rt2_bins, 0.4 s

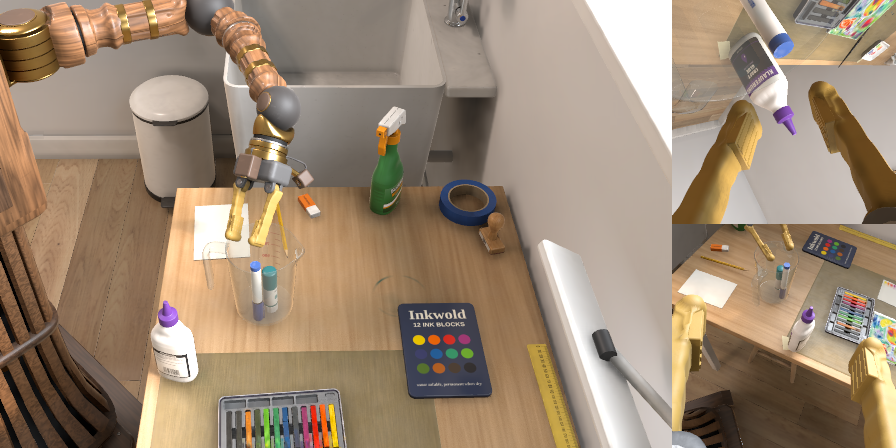R 376 -29 399, 37 79 -49, 87 -48 -11, 100. L 516 295 186, 32 -68 -66, 94 12 32, 36. Camera 1199 -274 1062, -47 54 -69, 74 68 3

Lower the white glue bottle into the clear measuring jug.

0 128 128 128 128 128 128 0 120 112 133 158 108 80 153
